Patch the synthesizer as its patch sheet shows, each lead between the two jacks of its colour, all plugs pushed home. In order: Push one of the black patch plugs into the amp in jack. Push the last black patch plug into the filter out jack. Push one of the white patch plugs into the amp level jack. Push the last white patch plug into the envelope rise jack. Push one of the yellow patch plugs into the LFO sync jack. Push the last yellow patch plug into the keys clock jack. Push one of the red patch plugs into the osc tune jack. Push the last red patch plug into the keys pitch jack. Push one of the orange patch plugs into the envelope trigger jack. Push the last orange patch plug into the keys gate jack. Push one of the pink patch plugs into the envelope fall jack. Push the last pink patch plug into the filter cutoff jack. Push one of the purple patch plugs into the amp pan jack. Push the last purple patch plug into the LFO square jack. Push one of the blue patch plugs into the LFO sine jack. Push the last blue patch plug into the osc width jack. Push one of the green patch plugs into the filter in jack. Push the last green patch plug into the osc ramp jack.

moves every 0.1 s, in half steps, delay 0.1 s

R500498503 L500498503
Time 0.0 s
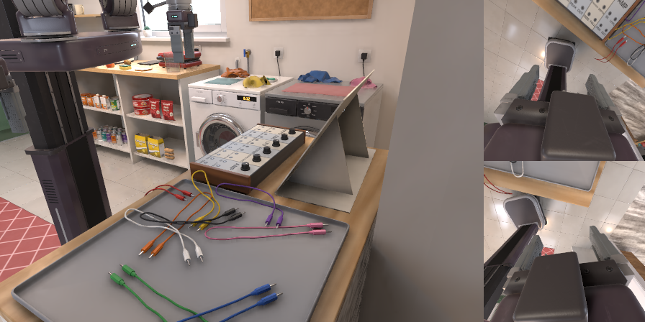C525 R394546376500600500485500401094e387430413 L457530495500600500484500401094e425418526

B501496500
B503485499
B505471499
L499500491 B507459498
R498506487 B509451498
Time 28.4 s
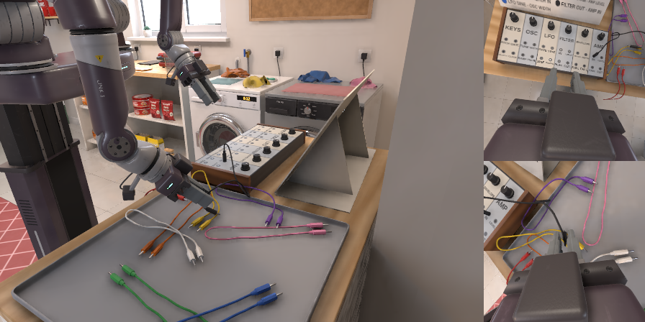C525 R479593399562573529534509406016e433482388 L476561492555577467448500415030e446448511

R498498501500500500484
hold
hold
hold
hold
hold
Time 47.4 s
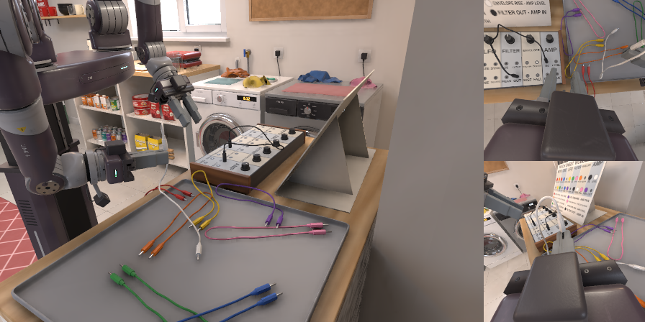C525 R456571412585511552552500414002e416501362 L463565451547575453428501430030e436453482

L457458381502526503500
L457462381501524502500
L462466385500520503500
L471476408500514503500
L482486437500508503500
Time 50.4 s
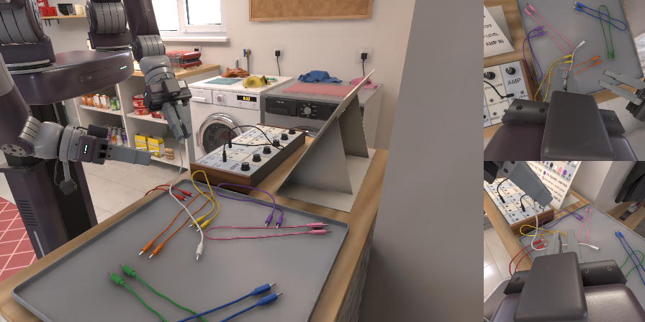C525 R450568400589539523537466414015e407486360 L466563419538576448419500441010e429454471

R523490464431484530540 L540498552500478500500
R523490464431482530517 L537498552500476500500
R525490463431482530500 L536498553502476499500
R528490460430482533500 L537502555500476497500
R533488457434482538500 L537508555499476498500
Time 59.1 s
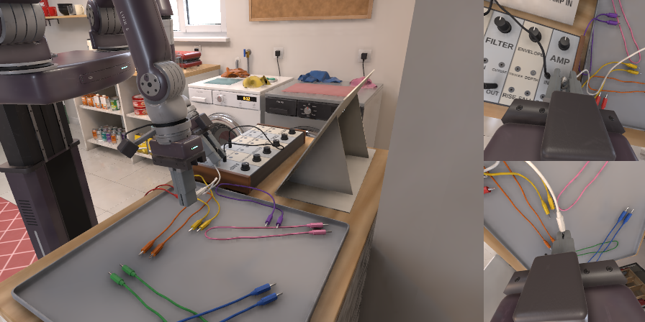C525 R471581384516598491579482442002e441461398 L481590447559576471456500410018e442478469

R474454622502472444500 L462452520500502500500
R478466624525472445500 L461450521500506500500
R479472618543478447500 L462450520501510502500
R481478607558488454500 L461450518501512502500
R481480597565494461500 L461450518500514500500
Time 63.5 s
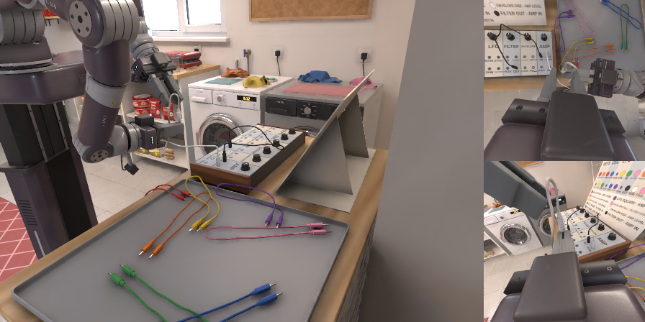C525 R458567450568511572573500431002e442500393 L454551452547576456431500427030e421438485

L513522488
L525542477
L524538478
L512522486
L502508496
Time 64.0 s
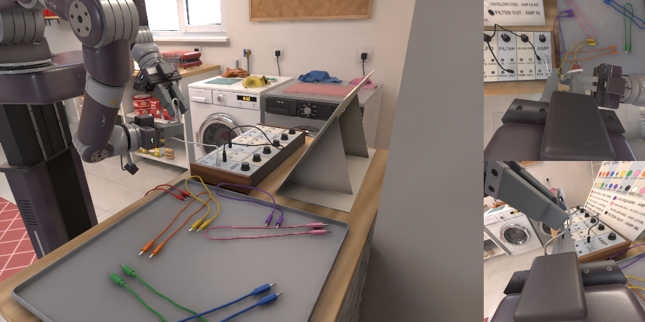C525 R458568450568511572573500431002e442500393 L458558448547577456431500427025e426445481

L497502502500500500475
hold
hold
hold
hold
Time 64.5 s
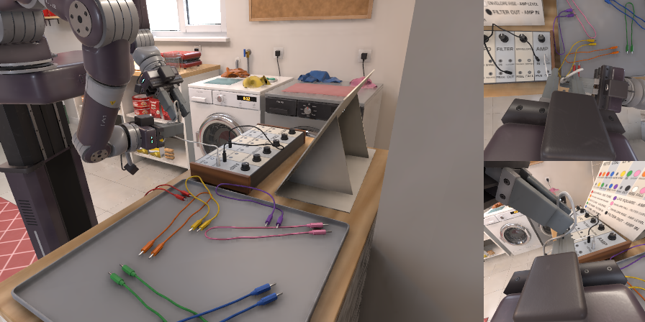C525 R458567450568511572573500431002e442500393 L458559448547577456431500427025e426446480

hold
hold
hold
R500498503500500500513
hold
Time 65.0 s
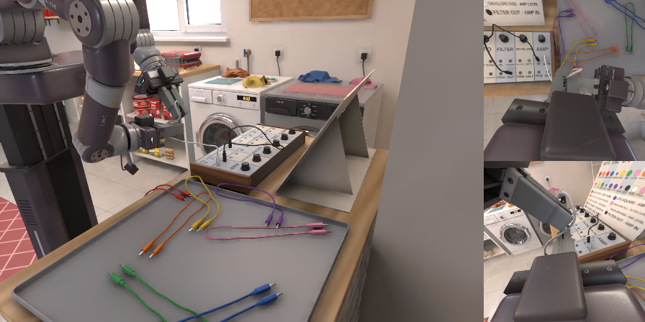C525 R458567450568511572573500431002e442499393 L459559448547577456431501427010e426446480

hold
R497498502
R496498498499504498500 L501498504
R491492477494516499500 L510496515
R486488453484528502500 L524494527
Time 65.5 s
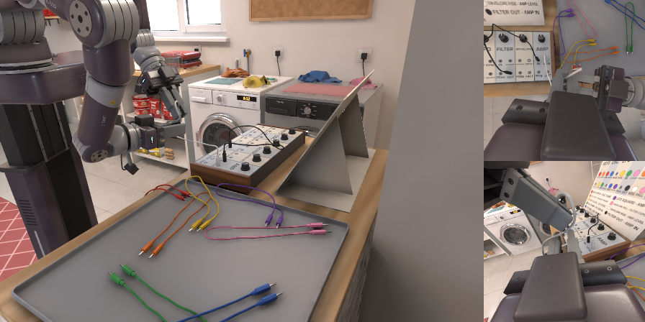C525 R458567450568511572573500431015e442500393 L459559448547577456431500427010e427446480

R492488444463528507500 L538494539500498500500
R504492443445522512500 L547496542500494500500
R512496447435512519500 L553498543499492498500
R509498451433502523540 L553500543499490498500
R508500453433496526540 L553500543499488498500
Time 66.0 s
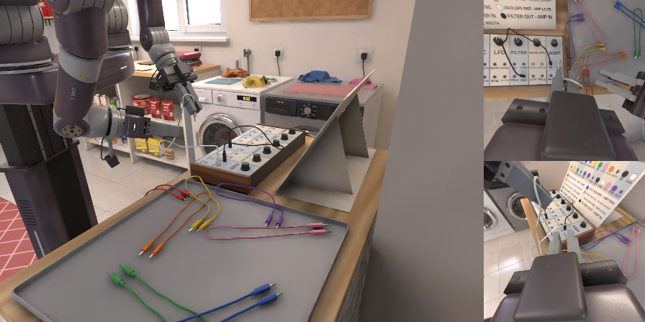C525 R457566436579537549558478422015e437484389 L469558456548577457433500425010e434445487

R508502450434492528540 L554502540502488499500
R510502449434492532532 L551508540502488499500
R510502446437494535500 L550516538499488498500
R513500439440502540500 L541528537499488498500
R517500431449514546500 L533540533500486497500
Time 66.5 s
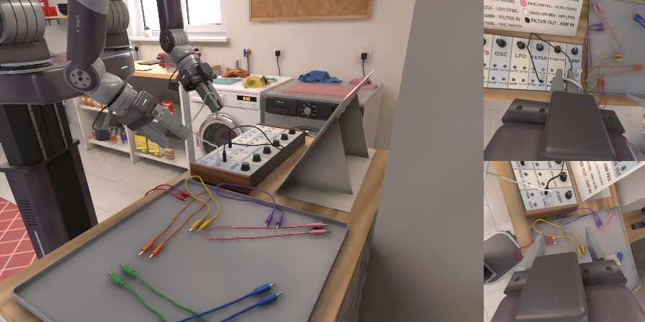C525 R460566424565573523570456443080e436455405 L481560465552576461440500420010e443448494

R519498427470524554500 L517550524500488497500
R520498429488530555500 L504556517500490500500
R516496444497524544500 L499544508500492500500
R517494468502510530500 L495528503
R513496481504502522500 L492518503
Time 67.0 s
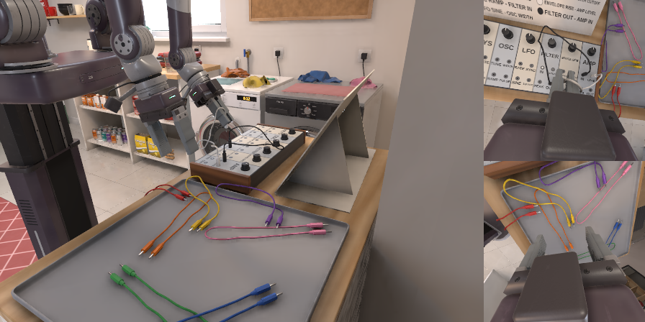C525 R465567405525597493577475442080e433444414 L488573472556576467449500414010e451460493

R507498473500502520500 L493516505500498500500
R504502468500502520500 L495516503
R507500468500502520500 L494518502500498500500
R510498473500500520500 L494518502499498498500
R514498465495496521500 L495522503
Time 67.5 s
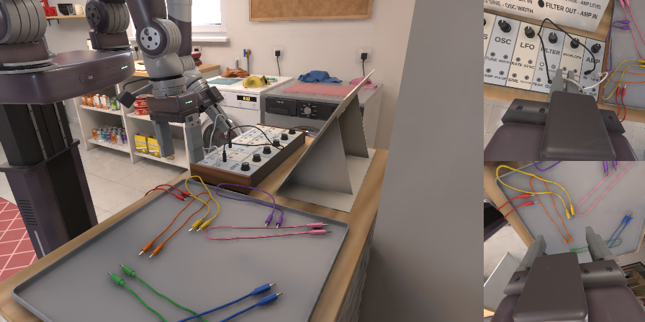C525 R467567399506600495580492440080e436446410 L487578472557576468451500413010e452465492

R513498463491494519500 L495518503
L497510502
R501498494 L497502502
hold
R497498502500500500500
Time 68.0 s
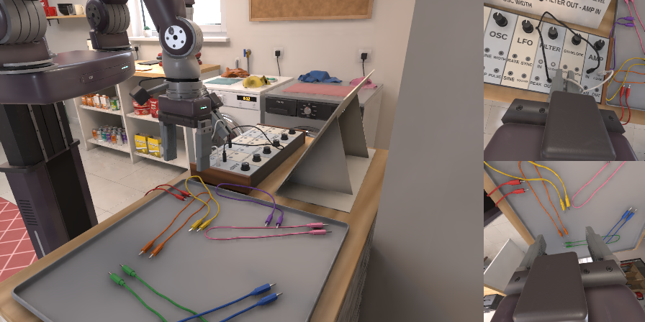C525 R470567392494599491582500442080e439450409 L486582472557575468451500413010e453469491

hold
hold
hold
hold
hold
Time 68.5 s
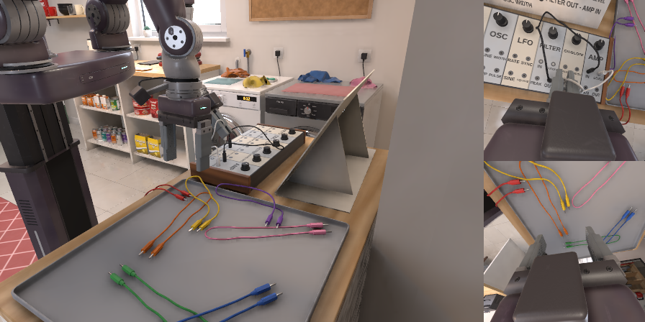C525 R470567392494599492582500442080e439450409 L486582472557575468451500413010e453469491

L497498500
hold
hold
hold
R500520500500498500460 L498512501
R499544498500494500460 L499524498
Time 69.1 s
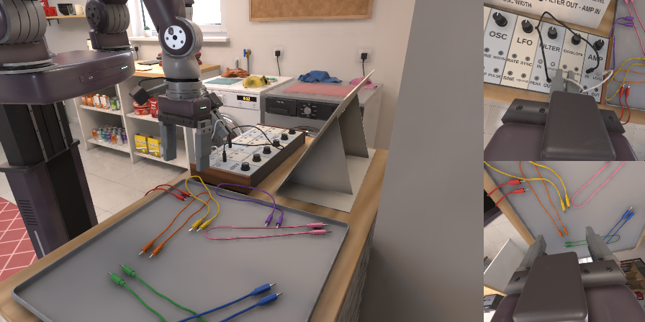C525 R470567392494599492582500442080e439450409 L486582472557575468451500413010e453469491

R498566497500492500460 L498528497
R498574497500490500482 L497522500
R498578497499488498500 L497520502
R496576498499488498500 L497516502
R497560500499492498500 L497516502
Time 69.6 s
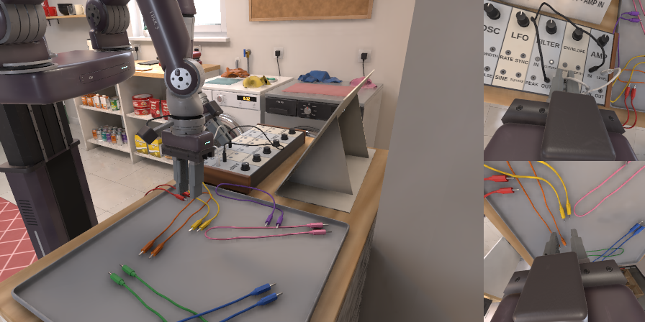C525 R470585391494599491586500450026e446463406 L486588471558575468451500413010e455475489

R500540500499496498500
R502518499
hold
hold
R501498502
R500502500500498500489 L497514502
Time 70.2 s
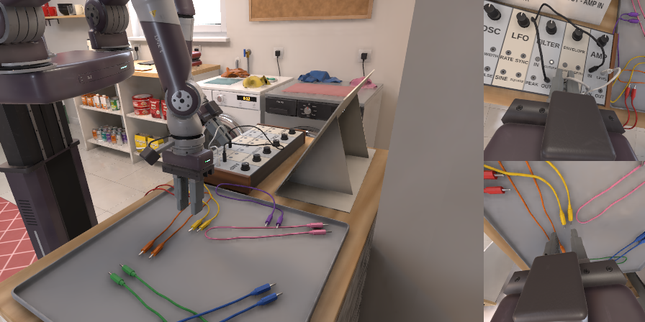C525 R470593390495599491588500452026e448471404 L486588471558574467451500413010e455476489

R497518492 L497504502
R494534485500498500500 L497494502
R493540483500498500500 L495490503
R491534484500498500500 L493490505
R491530491 L493498505
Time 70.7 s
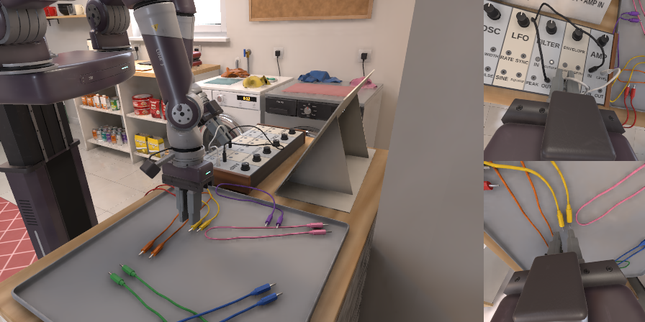C525 R470599388495599491588500453015e449477402 L486587471557576468451500413010e454474489

R493524497 L495504503
R497516500 L498512501
R498508501 L498514501
R498504501 L498510501
hold
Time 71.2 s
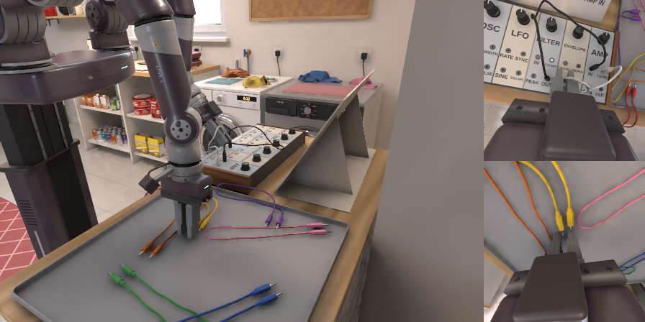C525 R468605386495599491589500454015e450482400 L485588472558575468451500413010e454476489

hold
R498500501500498500485
hold
R497502502500500500500
hold
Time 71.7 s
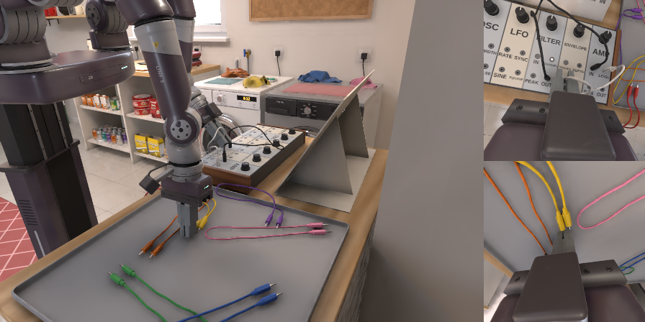C525 R469605386495599491589500455002e450482400 L485589472557575468451500413010e455476489

hold
hold
hold
R495466506 L497508500
R493432510500502500500 L497516500
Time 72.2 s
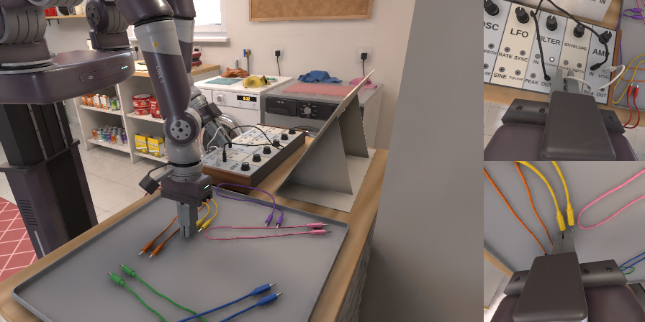C525 R469605386496599491589500454002e450482400 L485589472557575468451500413010e455476489

R495418511505518494500 L497520500
R495428511512534489500 L497524500
R496450508510532483500
R496470505503520480500
R498478504498514480500
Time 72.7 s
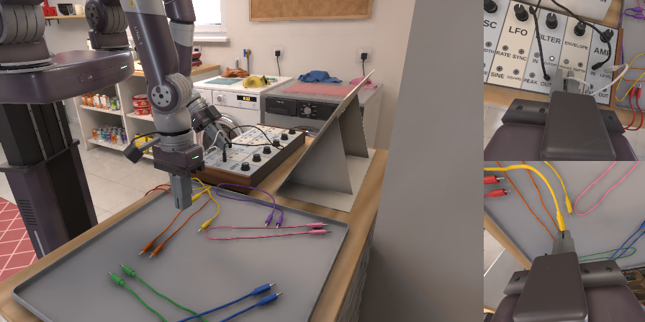C525 R467589389502600496580496440002e445466400 L485591472559574468451500413010e455479489

R501476504495512479500 L497514500501500504500
R500474510496506474500 L497510500
R494464519497494458500 L497502500
R489456525502486444500 L497494500
R483456532519488440500
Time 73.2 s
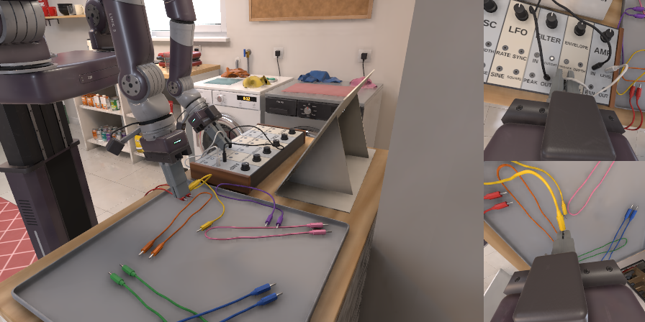C525 R467582390526596492572475436002e439459400 L486591472558575468451500413010e455479489

R481464536537494442500 L497494500
R481472538549498445500
R481478538555502450500
R481482536559504455500
R481484536560504457500
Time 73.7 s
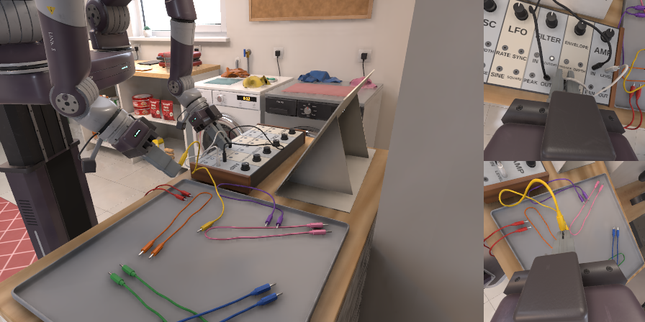C525 R463574398568571518558463428002e428464382 L486591472557576468451500413010e455478489

R480486534561502459500
R478488535562498463500
R477492536563492465500
R477496536555490470500
R477500534538492480500e460564536 Le503498500
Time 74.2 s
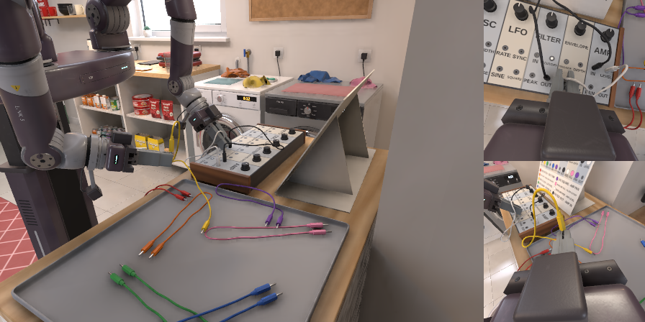C525 R459571407585528545549489414002e417489365 L486591472557576469451500413010e455478489

R481502528520494490500
R485500523
hold
R500500503
hold
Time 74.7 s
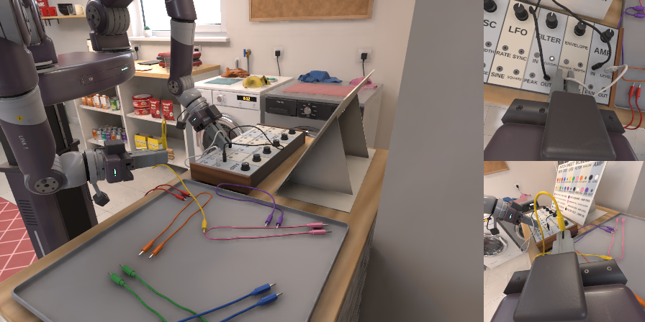C525 R456571412585511552552500415002e411498369 L486591472557576468451500413010e455478489

hold
hold
hold
hold
L498506501
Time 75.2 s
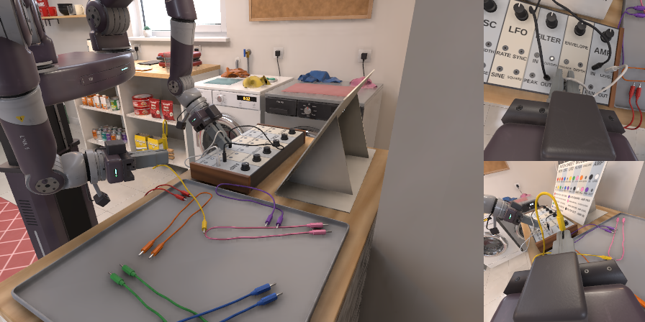C525 R456571412585511552552500415002e412498370 L486591472557576468451500413010e455478489

L497514502
L498516504
hold
L500508503
L500502503502500503510
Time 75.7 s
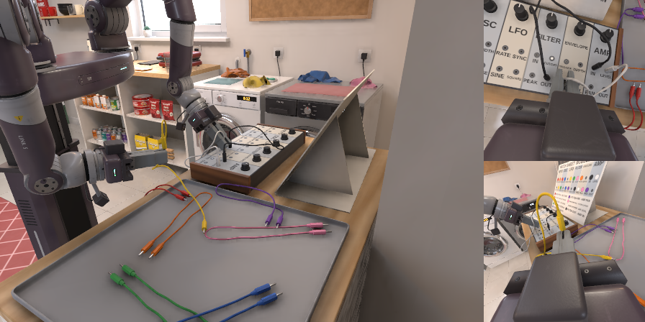C525 R455571412585511552552500415002e412498370 L485591472558575468451500413010e456479489

L500500503501500502507
hold
hold
L497496502
hold
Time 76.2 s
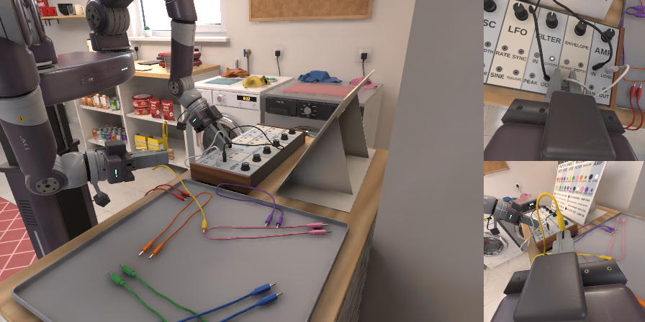C525 R456571412585511552552500415002e412498370 L486592472557575468451500413017e456479489

hold
hold
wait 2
L498498501500500500483
hold
hold
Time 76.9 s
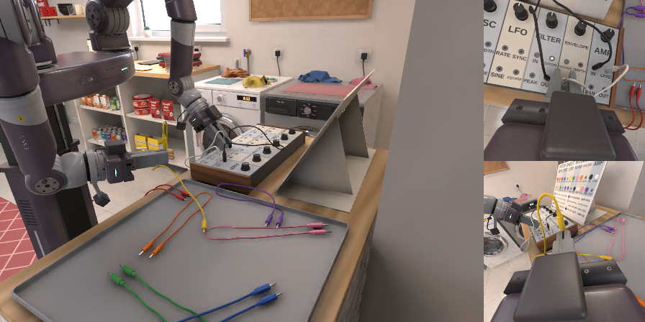C525 R456571412585511552552500415002e412498370 L486591472557576468451500413017e455478489

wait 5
L500500503
L498506504
L498514504
hold
L498512504
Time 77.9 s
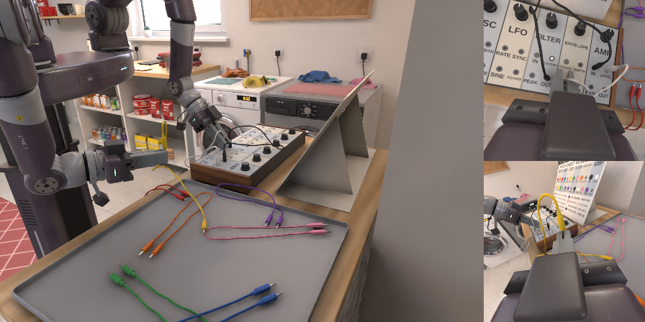C525 R455571412585511552552500415002e412498370 L486591472558575468451500413010e456479489

L500504503
L500496503
L500494503
hold
hold
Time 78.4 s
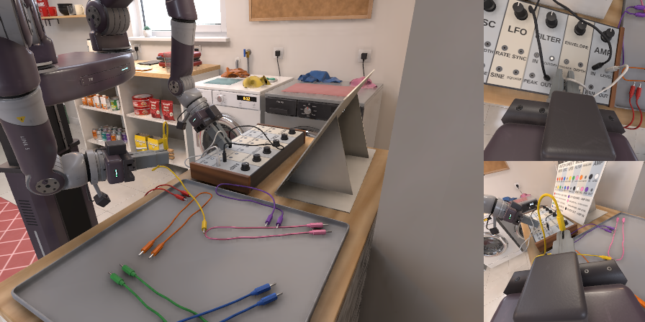C525 R456571412585511552552500415002e412498370 L486591472557576468451500413010e455478489

L497502502
L497510502
L497512502
hold
L500506503
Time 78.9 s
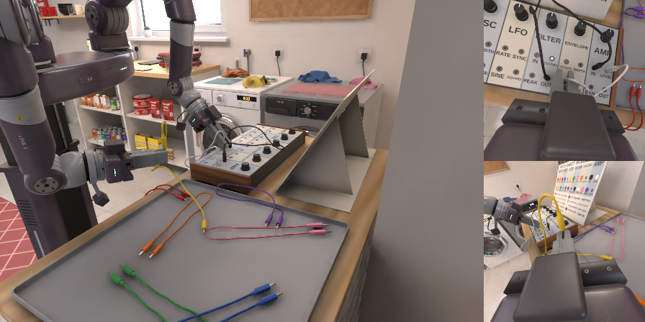C525 R455571412585511552552500415002e412498370 L486591472558575468451500413010e456479489

L500502503500500503510
L500500503501500502508
hold
L495496503500500500500
L491492504
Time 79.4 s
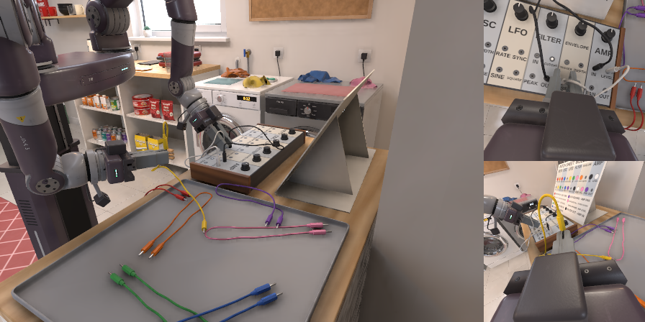C525 R456571412585511552552500415002e412498370 L486592472557576468451500413018e455479489

L475470513
L455444520500502500500
L436420507500510500500
R497498502 L426410476500518500500
L431422434500524500500
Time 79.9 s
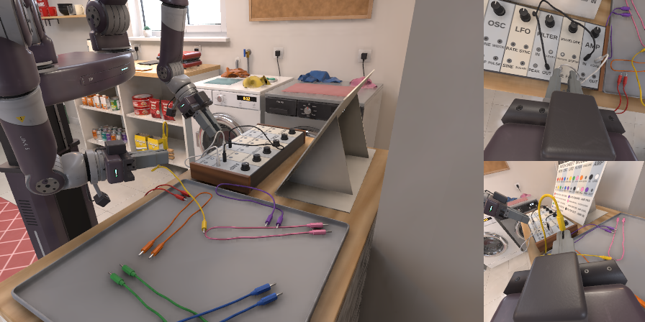C525 R456571412585511552552500415002e412498370 L476579473556576466448500415018e451468490

L442438399501528502512
L451450380501530502500
L453452376500532503500
L453452376498534501500
L453452376498534501500
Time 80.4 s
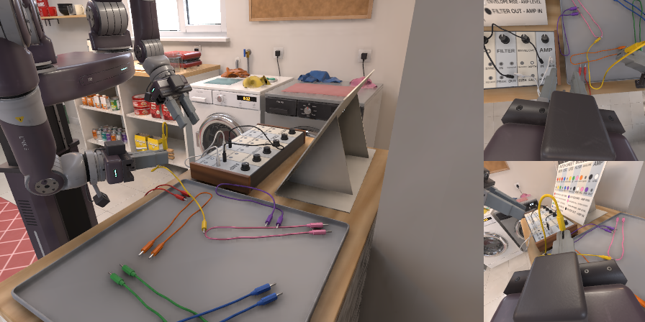C525 R456571412585511552552500415002e412498370 L462564446545576454428501430030e433452480

L454456373498530501500
L458460375500526503500
L469474399500518503500
L481486432498510501500
L491494467
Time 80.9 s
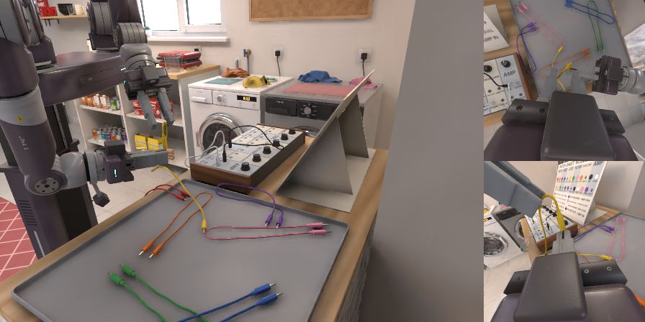C525 R456571412585511552552500415002e412498370 L453556417534577446416500447030e421447474

hold
L497498500500502500500
hold
hold
hold
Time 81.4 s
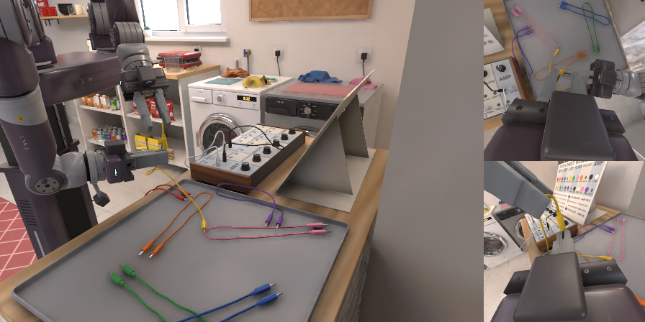C525 R456571412585511552552500415002e412498370 L453555414534577445415500448030e420448472

L498498504
hold
hold
hold
hold
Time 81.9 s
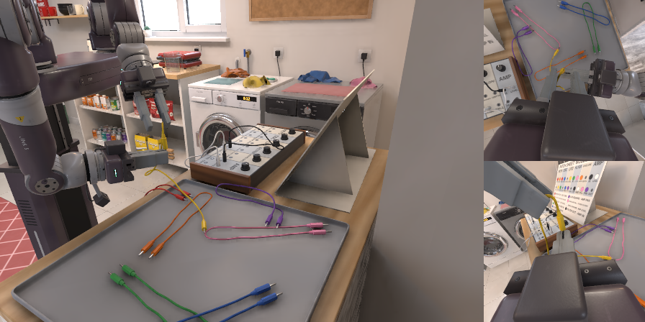C525 R456571412585511552552500415002e412498370 L453555415533577445415500448030e420447472

hold
hold
hold
hold
L512524486500500500495
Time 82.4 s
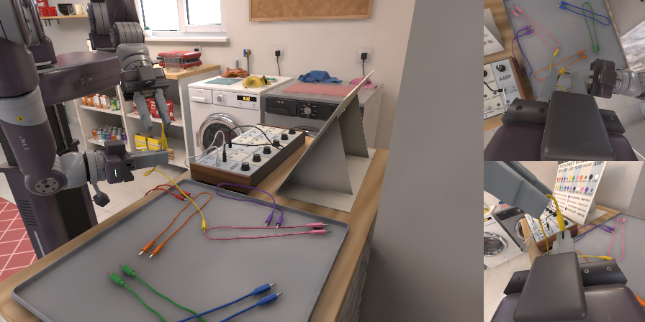C525 R456571412585511552552500415002e412498370 L453555415533577445415500448030e420447472

L523546474
L521542475
L511522485
L504508495
L498502501499500498475
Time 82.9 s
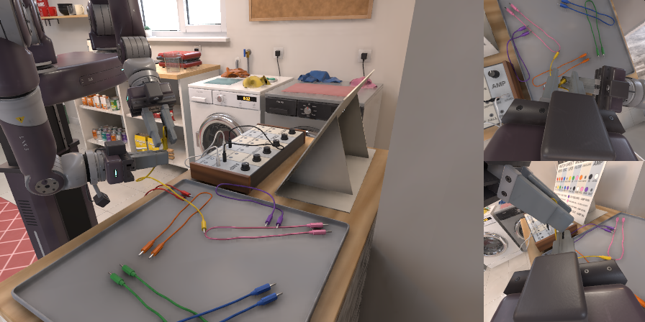C525 R456571412585511552552500415002e412498370 L457563409533577446415500448025e423455467

hold
hold
L498498501
R500498503500500500513
hold
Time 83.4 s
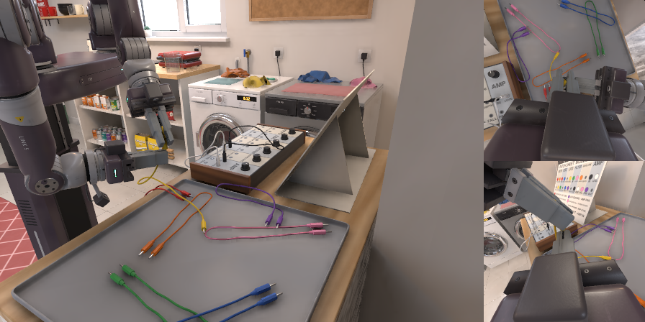C525 R456571412585511552552500415002e412498370 L457564409534577445415500448010e424456467

hold
hold
R494496499499502498500 L501498504
R478492486496516501500 L514496512
R460488472486530505500 L527494525
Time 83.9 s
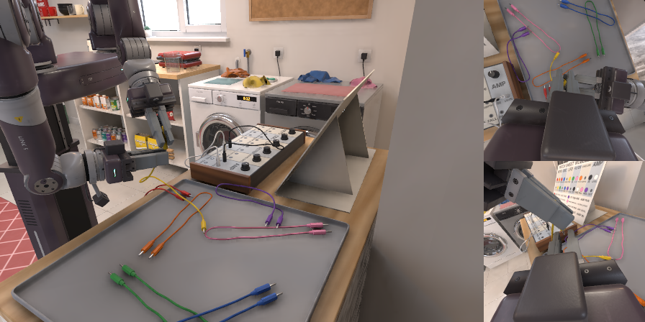C525 R455571411586511550551499414015e411498370 L457563410534577445415500448010e424456467

R463486470467534512500 L532496541500496500500
R480486472450526519500 L530500555500490500500
R497486475440514526500 L527502565500488500500
R507486475438504530540 L522506568500486500500
R514488478437496533540 L518508566499484498500
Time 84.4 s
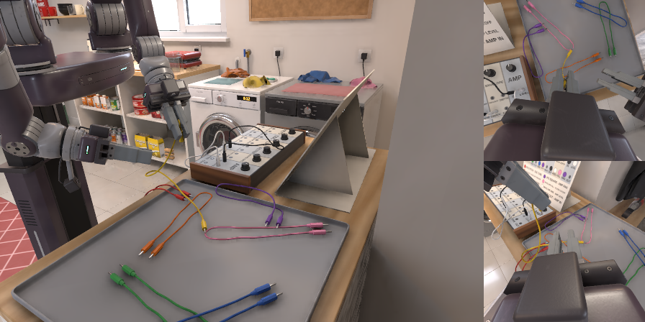C525 R449568403590537522534471411015e403484371 L465564422537577447418500443010e429454472

R516490478437492533540 L515508566499482498500
R519488479437488533517 L513508567500482500500
R521488478440486533500 L515508568500482500500
R525488477441486538500 L513508567500482497500e518504512
R529488475444490542500 L513508567500482497500e517504510
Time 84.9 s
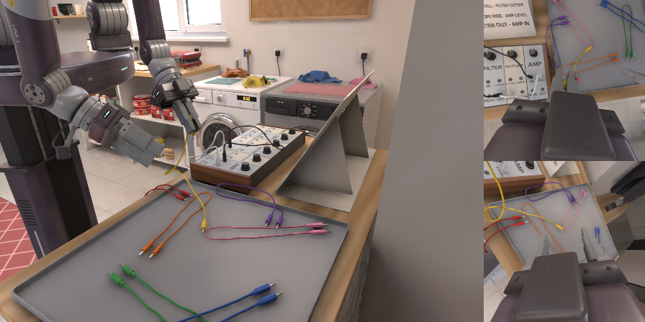C525 R454565397574568500554441440065e414460390 L469566438544576453428499431010e433454477

R536482467455496550500 L515508568500480500500
R539480462468502555500 L513510567500482500500
R535480473487500551500 L511506556500486500500
R525486487503496542500 L507504544502488499500
R518488484510492537500 L507504537502490499500
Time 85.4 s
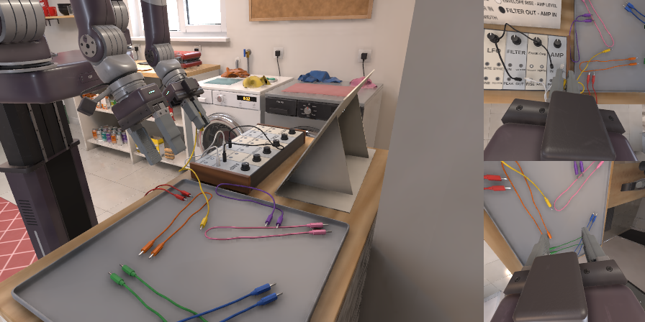C525 R462562390543588481578453458065e421444409 L472568453551576459438499422010e438455481

R522486479509486540500 L508504541500490500500
R529484475506476550500 L510506552499490498500
R530484473503472549500 L511506556499490498500
R525484477498476538500 L508506546500492500500
R514488485495486523500 L504502529500494500500
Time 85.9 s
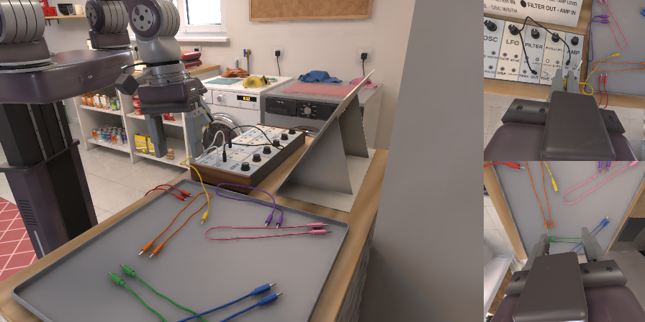C525 R470558384504600491596493472065e428445407 L475570466555576464445500416010e442457486

R503494493497494510500
R497498500 L496498505
R496498501500500500500
R498498501
hold
